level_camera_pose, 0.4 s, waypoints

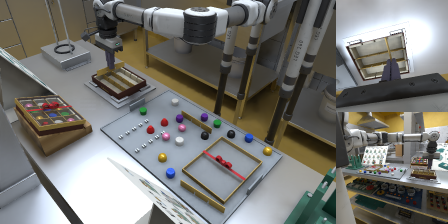R -221 521 921, -4 100 -4, -71 1 71, 1. Camera 604, 0 63 77, 100 -1 0
R445630480496600496429501571001

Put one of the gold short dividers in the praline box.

R445631480496600496429500571000
